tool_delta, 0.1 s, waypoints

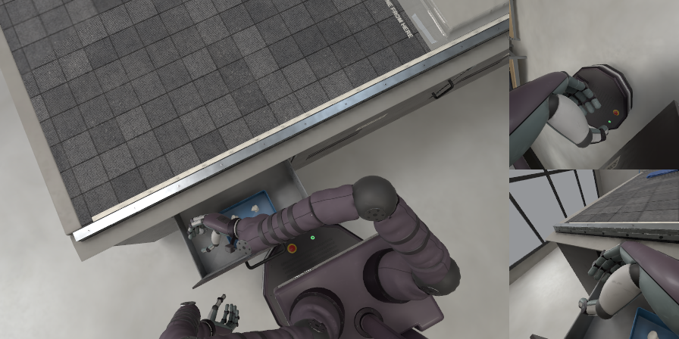R -187 1109 -35, -56 65 -52, -67 1 74, 45, tips 15 12 139, 21 72 140, 4 71 140, -13 72 136, -27 75 121. L -108 1264 -255, 30 71 63, -31 -56 77, 34, tips 15 -17 139, 21 -67 141, 4 -67 141, -12 -67 136, -27 -70 121. Camera 1374, 0 98 19, 100 0 0

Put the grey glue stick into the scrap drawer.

R554501470500500500501t500500500i500501500m500500500r500500500l500500500 L500500500500500500501t500500500i500500500m500500500r500500500l500500500
